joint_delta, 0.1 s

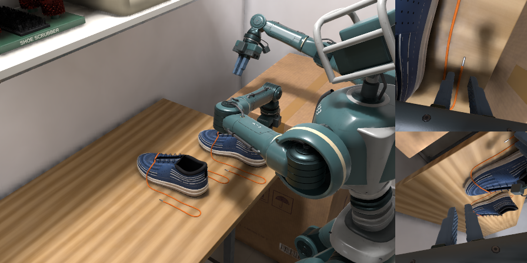R joints 88 29 -67 42 109 -95 -64, 619 -199 221, -2 61 -79, -99 11 11, 14. L joints 85 -9 -100 74 87 -80 -84, 405 -128 31, 0 0 -100, 21 -98 0, 24. Torso joints 369. Base. Camera -278 889 919, 59 -56 -57, -70 -71 -3

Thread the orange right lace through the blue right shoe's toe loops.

L498496497494499498499488 B500500500
